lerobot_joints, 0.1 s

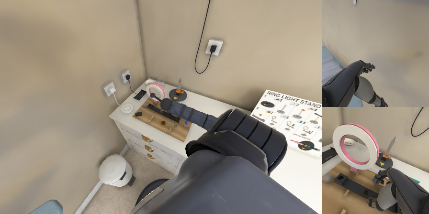R joints -1 42 -13 109 3 -83 101, 481 -415 86, 29 10 -95, 31 -95 0, 46, tips 15 16 124, 24 77 125, 6 78 126, -10 40 66, -22 39 60. L joints 72 117 -69 135 45 -53 133, 428 501 429, 76 -21 -61, -26 -96 0, 96, tips 15 12 123, 21 -106 124, 4 -106 125, -13 -107 122, -28 -104 102. Torso joints 798. Base. Head -42 49. Camera 108 -51 706, 48 -43 -76, -67 -74 0
{"right_j1.pos": -0.5, "right_j2.pos": 42.3, "right_j3.pos": -12.6, "right_j4.pos": 109.5, "right_j5.pos": 2.8, "right_j6.pos": -83.1, "right_j7.pos": 100.6, "right_grip.pos": 48, "right_thumb_x.pos": 14.9, "right_thumb_y.pos": 16.4, "right_thumb_z.pos": 124.2, "right_index_x.pos": 23.7, "right_index_y.pos": 77.3, "right_index_z.pos": 125.3, "right_middle_x.pos": 6.1, "right_middle_y.pos": 77.5, "right_middle_z.pos": 125.6, "right_ring_x.pos": -9.7, "right_ring_y.pos": 40.0, "right_ring_z.pos": 66.3, "right_little_x.pos": -21.6, "right_little_y.pos": 39.2, "right_little_z.pos": 59.8, "left_j1.pos": 71.8, "left_j2.pos": 117.3, "left_j3.pos": -68.8, "left_j4.pos": 135.4, "left_j5.pos": 45.0, "left_j6.pos": -52.8, "left_j7.pos": 133.4, "left_grip.pos": 100, "left_thumb_x.pos": 15.0, "left_thumb_y.pos": 12.0, "left_thumb_z.pos": 123.1, "left_index_x.pos": 21.1, "left_index_y.pos": -105.7, "left_index_z.pos": 124.2, "left_middle_x.pos": 4.0, "left_middle_y.pos": -106.2, "left_middle_z.pos": 125.3, "left_ring_x.pos": -12.5, "left_ring_y.pos": -106.9, "left_ring_z.pos": 121.5, "left_little_x.pos": -28.2, "left_little_y.pos": -104.4, "left_little_z.pos": 102.2, "t1.pos": 797.9, "forward.pos": 0.0, "left.pos": 0.0, "turn_left.pos": 0.0, "pan.pos": -41.9, "tilt.pos": 49.4}

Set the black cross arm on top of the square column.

{"right_j1.pos": -0.3, "right_j2.pos": 41.9, "right_j3.pos": -13.0, "right_j4.pos": 108.6, "right_j5.pos": 2.3, "right_j6.pos": -82.4, "right_j7.pos": 100.6, "right_grip.pos": 44, "right_thumb_x.pos": 14.9, "right_thumb_y.pos": 19.4, "right_thumb_z.pos": 124.2, "right_index_x.pos": 23.6, "right_index_y.pos": 74.3, "right_index_z.pos": 125.3, "right_middle_x.pos": 6.1, "right_middle_y.pos": 74.5, "right_middle_z.pos": 125.6, "right_ring_x.pos": -9.7, "right_ring_y.pos": 40.0, "right_ring_z.pos": 66.4, "right_little_x.pos": -21.4, "right_little_y.pos": 39.2, "right_little_z.pos": 59.9, "left_j1.pos": 71.8, "left_j2.pos": 117.2, "left_j3.pos": -68.8, "left_j4.pos": 135.3, "left_j5.pos": 45.0, "left_j6.pos": -52.8, "left_j7.pos": 133.4, "left_grip.pos": 100, "left_thumb_x.pos": 15.0, "left_thumb_y.pos": 11.9, "left_thumb_z.pos": 123.1, "left_index_x.pos": 21.1, "left_index_y.pos": -105.6, "left_index_z.pos": 124.2, "left_middle_x.pos": 4.0, "left_middle_y.pos": -106.2, "left_middle_z.pos": 125.3, "left_ring_x.pos": -12.6, "left_ring_y.pos": -106.9, "left_ring_z.pos": 121.5, "left_little_x.pos": -28.2, "left_little_y.pos": -104.3, "left_little_z.pos": 102.2, "t1.pos": 797.9, "forward.pos": 0.0, "left.pos": 0.0, "turn_left.pos": 0.0, "pan.pos": -41.9, "tilt.pos": 49.4}
